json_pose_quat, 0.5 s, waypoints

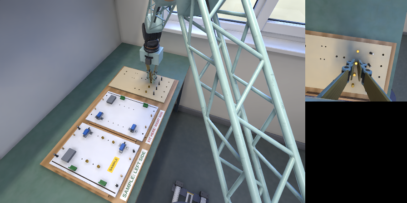R 751 529 57, 0 0 -100, 0 -100 0, 11. Camera 51 239 750, 59 24 -78, 38 -93 0
{"arm": {"position": [0.751, 0.529, 0.057], "rotation": [0.000, -1.000, -0.001, -0.002], "gripper": 0.011}}

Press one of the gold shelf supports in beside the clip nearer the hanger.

{"arm": {"position": [0.748, 0.530, 0.073], "rotation": [0.000, -1.000, 0.000, 0.000], "gripper": 0.000}}
